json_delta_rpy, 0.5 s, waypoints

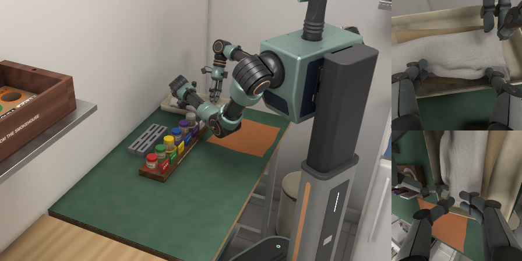R 587 -39 70, -23 38 -90, 45 -77 -44, 8, tips 0 -12 146, 12 13 147, -12 13 147. L 620 43 26, 27 -55 -79, -93 -37 -6, 111, tips 0 64 146, 12 -63 147, -12 -64 146. Base. Camera -867 1187 1106, 67 -52 -54, -60 -80 2

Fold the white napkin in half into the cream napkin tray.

{"right": {"position": {"x": -4.4, "y": 7.2, "z": -19.6}, "grip": 0.00, "thumb": {"thumb_x": 0.0, "thumb_y": 9.0, "thumb_z": -1.0}, "index": {"index_x": 0.0, "index_y": -7.9, "index_z": 0.0}, "middle": {"middle_x": 0.0, "middle_y": -8.7, "middle_z": -0.4}}, "left": {"position": {"x": 0.1, "y": 0.1, "z": -1.1}, "rotation": {"roll": -0.1, "pitch": -0.1, "yaw": 0.1}, "thumb": {"thumb_x": 0.0, "thumb_y": 1.0, "thumb_z": 0.0}, "index": {"index_x": 0.0, "index_y": 0.5, "index_z": -0.2}, "middle": {"middle_x": 0.0, "middle_y": 0.9, "middle_z": 1.0}}, "base": {"forward": 0.3, "left": -0.8, "turn_left": 0.0}}
